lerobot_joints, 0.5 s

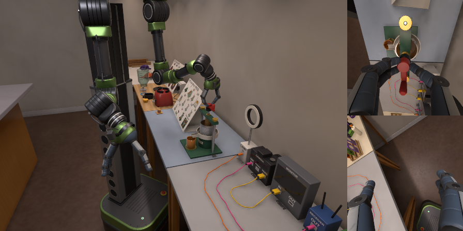R joints 46 -4 116 40 -69 100, 460 -519 291, 36 -36 -86, -89 -42 -19, 126, tips 0 -75 146, 12 74 147, -12 74 147. L joints -16 1 118 -30 -95 -130, 474 154 286, -3 -5 -100, 74 67 -6, 17, tips 0 16 144, 12 -18 146, -12 -18 147. Torso joints 816. Base. Camera 874 -916 745, -46 78 -43, 86 51 0
{"right_j1.pos": 46.2, "right_j2.pos": -4.4, "right_j3.pos": 115.9, "right_j4.pos": 40.1, "right_j5.pos": -69.3, "right_j6.pos": 100.5, "right_grip.pos": 100, "right_thumb_x.pos": 0.0, "right_thumb_y.pos": -74.9, "right_thumb_z.pos": 145.6, "right_index_x.pos": 11.5, "right_index_y.pos": 73.7, "right_index_z.pos": 146.7, "right_middle_x.pos": -11.5, "right_middle_y.pos": 73.6, "right_middle_z.pos": 146.7, "left_j1.pos": -16.4, "left_j2.pos": 0.6, "left_j3.pos": 117.9, "left_j4.pos": -30.2, "left_j5.pos": -95.3, "left_j6.pos": -130.5, "left_grip.pos": 14, "left_thumb_x.pos": 0.0, "left_thumb_y.pos": 16.4, "left_thumb_z.pos": 144.5, "left_index_x.pos": 11.5, "left_index_y.pos": -17.6, "left_index_z.pos": 146.1, "left_middle_x.pos": -11.5, "left_middle_y.pos": -18.4, "left_middle_z.pos": 146.6, "t1.pos": 815.8, "forward.pos": 0.0, "left.pos": 0.0, "turn_left.pos": 0.0}

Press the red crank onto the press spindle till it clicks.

{"right_j1.pos": 46.1, "right_j2.pos": -4.4, "right_j3.pos": 115.8, "right_j4.pos": 40.1, "right_j5.pos": -69.3, "right_j6.pos": 100.5, "right_grip.pos": 100, "right_thumb_x.pos": 0.0, "right_thumb_y.pos": -74.8, "right_thumb_z.pos": 145.6, "right_index_x.pos": 11.5, "right_index_y.pos": 73.6, "right_index_z.pos": 146.8, "right_middle_x.pos": -11.5, "right_middle_y.pos": 73.6, "right_middle_z.pos": 146.8, "left_j1.pos": -16.4, "left_j2.pos": -0.2, "left_j3.pos": 116.7, "left_j4.pos": -30.1, "left_j5.pos": -93.6, "left_j6.pos": -129.4, "left_grip.pos": 2, "left_thumb_x.pos": 0.0, "left_thumb_y.pos": -9.2, "left_thumb_z.pos": 132.0, "left_index_x.pos": 11.5, "left_index_y.pos": 5.2, "left_index_z.pos": 136.1, "left_middle_x.pos": -11.5, "left_middle_y.pos": 6.5, "left_middle_z.pos": 135.5, "t1.pos": 815.8, "forward.pos": 0.2, "left.pos": 0.0, "turn_left.pos": 0.0}
